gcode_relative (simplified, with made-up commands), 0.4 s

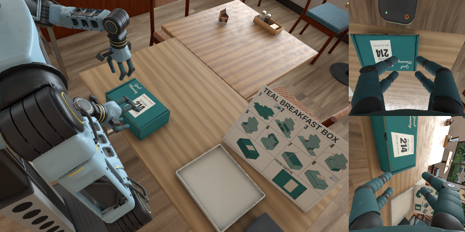R 307 -30 193, 74 12 -66, 66 10 75, 60, tips 19 -38 131, 19 38 131, -19 38 131, -19 -38 131. L 374 164 211, 0 0 -100, -16 99 0, 35, tips 19 26 131, 19 -26 131, -19 -26 131, -19 26 131. Base. Camera 93 -506 899, 40 45 -80, 83 -55 11

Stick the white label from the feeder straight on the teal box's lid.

T1 G91 G1 X-0.8 Y-0.3 Z0.4 A0.0 B0.0 C0.0 S60.1
T2 G91 G1 X0.3 Y-0.2 Z0.3 A0.0 B0.0 C0.0 S35.7
